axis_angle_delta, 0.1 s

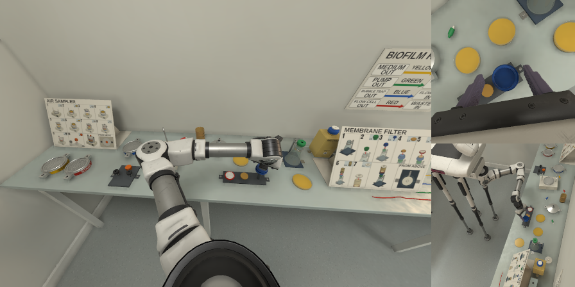R 702 -180 127, 48 -18 -86, -36 -93 -1, 74. Base. Camera 253 7 647, 74 6 -67, 8 -100 0

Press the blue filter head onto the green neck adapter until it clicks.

position: 0.0 0.1 -1.3
base: 0.0 0.0 0.0
